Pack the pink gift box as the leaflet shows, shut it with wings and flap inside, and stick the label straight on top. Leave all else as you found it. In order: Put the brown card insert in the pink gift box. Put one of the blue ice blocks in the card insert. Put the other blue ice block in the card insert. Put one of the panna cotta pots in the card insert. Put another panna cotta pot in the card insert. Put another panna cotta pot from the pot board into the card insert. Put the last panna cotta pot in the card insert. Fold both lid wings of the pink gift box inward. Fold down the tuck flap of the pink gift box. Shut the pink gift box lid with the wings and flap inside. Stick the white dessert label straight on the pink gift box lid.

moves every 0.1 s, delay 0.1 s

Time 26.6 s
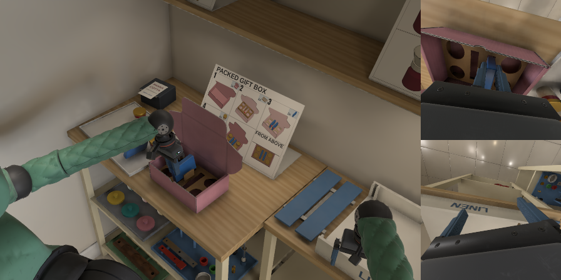C541 R603778434500600500407500536110e582705310 L471792544517598495431516571019e346764503

L500502498501500503500
L501502498501500505500
L502502499502500505500
L501502500502499505500
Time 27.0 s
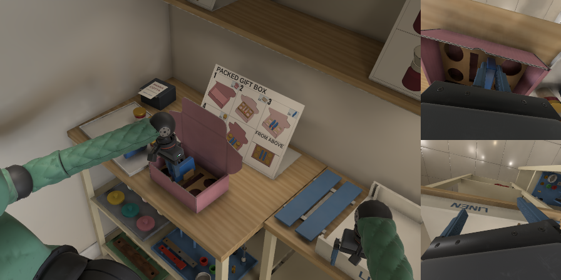C541 R603778434500600500407500536110e582705310 L471793544513599496430512571019e347763503

L501503499502499505500
L501503499502500505500
L501502499501500505500
L500501499501500505500
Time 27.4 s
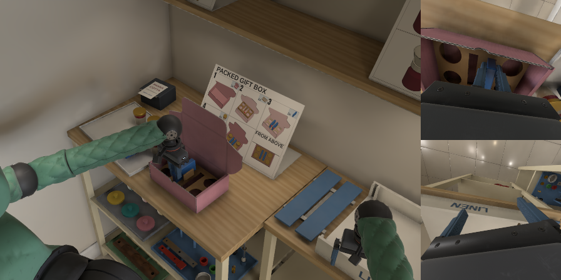C541 R603778434500600500407500536110e582705310 L472795544505600499429504571019e351762504

L500502500
L498502501
L497502500
L497502500
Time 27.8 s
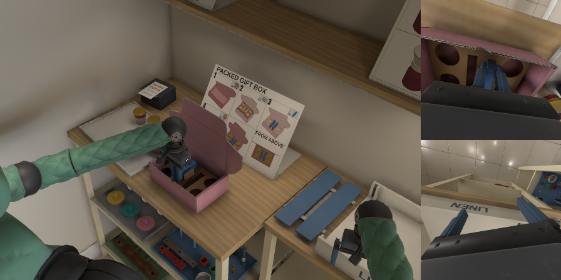C541 R603778434500600500407500536110e582705310 L473797544500600500429500571019e353761504

L498501500e506497502
L499501500
hold
hold
